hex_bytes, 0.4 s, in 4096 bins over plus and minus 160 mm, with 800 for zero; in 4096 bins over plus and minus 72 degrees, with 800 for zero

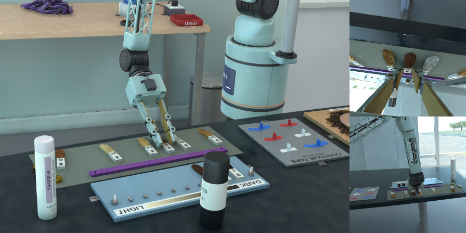R 6 811 1732, 36 57 -74, 90 0 44, 34. Camera 839, 2 39 92, 100 -5 0

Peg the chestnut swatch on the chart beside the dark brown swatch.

8007FF800800800800E0A
